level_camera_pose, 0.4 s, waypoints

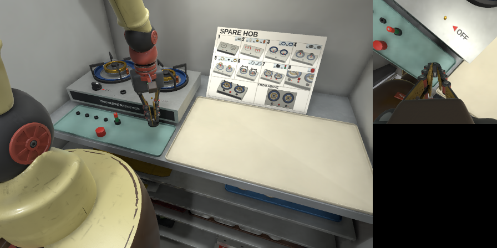R -123 484 594, 0 100 -1, 93 0 37, 12. Base. Camera 1381, -1 66 75, 100 1 0
R469621398500600499593500537012 B500500500

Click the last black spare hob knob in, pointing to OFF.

R464610415499600500568500574000
